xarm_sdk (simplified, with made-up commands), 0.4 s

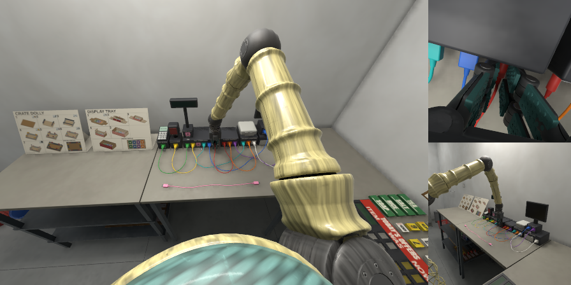R 805 -393 48, 6 -3 -100, -41 -91 0, 12. Base. Head -27 42. Camera 126 -39 762, 66 -34 -67, -46 -89 0
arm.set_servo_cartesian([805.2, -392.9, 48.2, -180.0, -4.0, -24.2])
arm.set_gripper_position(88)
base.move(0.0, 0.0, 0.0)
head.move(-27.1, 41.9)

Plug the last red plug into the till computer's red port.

arm.set_servo_cartesian([803.8, -392.5, 47.7, -180.0, -3.9, -24.2])
arm.set_gripper_position(48)
base.move(-0.2, 0.0, 0.0)
